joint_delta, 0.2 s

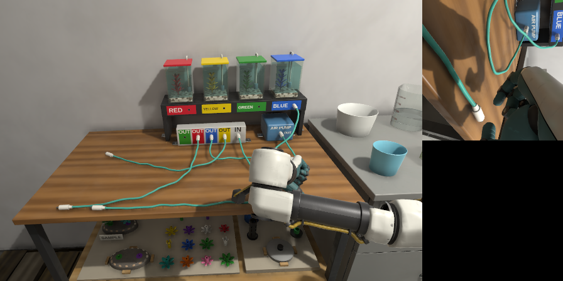R joints 32 -5 62 -57 -109 47, 443 -316 24, -62 -25 -74, 37 -93 0, 14, tips 18 26 107, 17 68 108, 6 43 74, -10 40 66, -21 39 59. Torso joints 337. Base. Camera 469 247 466, 32 -82 -48, -94 -35 -4

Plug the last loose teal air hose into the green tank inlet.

R511502459515501538501t500500500i500500500m500500500r500500500l499500499 B500500500
